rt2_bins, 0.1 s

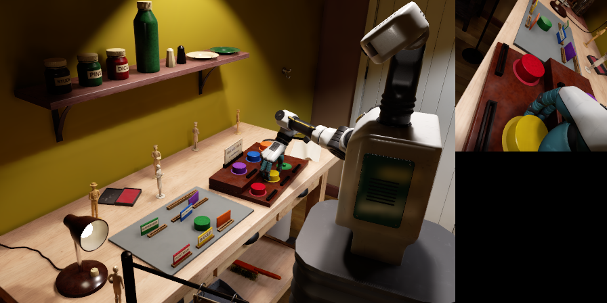R 402 -548 920, 2 0 -100, 43 90 1, 47, tips 16 15 124, 25 76 125, 6 77 124, -10 42 56, -22 42 51. Base. Camera -5 844 1684, 36 -83 -42, -91 -41 2

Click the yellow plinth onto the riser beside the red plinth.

0 128 128 128 128 128 128 171 128 128 128 128 128 128 128 128 128 128 128 128 128 128 128 128 128 128
